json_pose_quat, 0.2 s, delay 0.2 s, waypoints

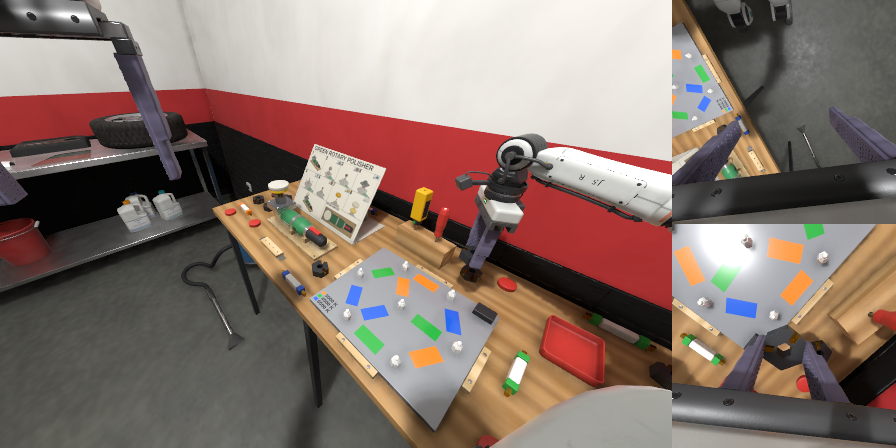R 380 -536 160, 0 0 -100, 75 -66 0, 51. L 467 95 450, 0 0 -100, 0 100 0, 128. Base. Head -26 34. Camera 150 -38 545, 74 -36 -56, -43 -90 0
{"right": {"position": [0.380, -0.536, 0.160], "rotation": [0.000, 0.912, 0.410, 0.000], "gripper": 0.051}, "left": {"position": [0.467, 0.095, 0.450], "rotation": [0.001, -0.001, 1.000, 0.000], "gripper": 0.128}, "base": [0.000, 0.000, 0.000], "head": [-0.449, 0.600]}

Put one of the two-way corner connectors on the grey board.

{"right": {"position": [0.377, -0.512, 0.083], "rotation": [-0.002, 0.919, 0.395, 0.001], "gripper": 0.041}, "left": {"position": [0.468, 0.094, 0.450]}, "head": [-0.438, 0.599]}
